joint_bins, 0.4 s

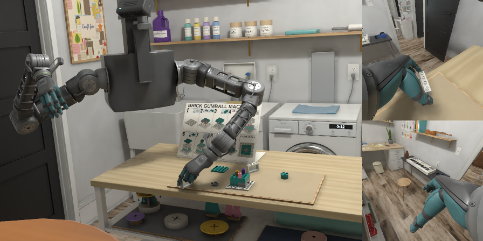R joints -12 60 52 135 83 -94 48, 380 -383 393, 11 41 -91, 97 -26 0, 96, tips 15 -12 123, 21 106 124, 4 106 125, -13 107 122. L joints 65 48 -98 99 118 -41 -29, 399 76 37, -47 -22 -86, -43 90 0, 51, tips 15 -2 125, 15 -92 126, 7 -44 74, -10 -40 66. Torso joints 437. Base. Camera 1935 -416 645, -93 29 -21, 31 95 -7

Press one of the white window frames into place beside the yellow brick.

128 128 128 128 128 128 128 255 128 128 128 128 128 128 128 128 128 128 128 128 128 128 128 128 128 128 128 96 128 120 128 128 137 128 128 128 128 128 128 128 128 128 128 128
